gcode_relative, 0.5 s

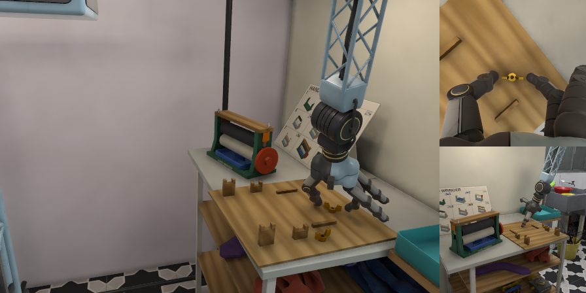R 747 143 38, 31 26 -91, 74 -67 6, 58, tips 0 -42 176, 30 122 159, 0 39 178, -30 124 157. Camera 203 -541 471, 28 90 -33, 96 -29 3

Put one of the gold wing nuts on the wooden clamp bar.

G91 G1 X-0.4 Y-0.4 Z-0.6 A0.0 B0.0 C0.0 S47.6
M100 (thumb) 0.0 4.1 -0.2
M100 (index) 0.0 -0.3 1.1
M100 (middle) 0.0 -4.9 -0.5
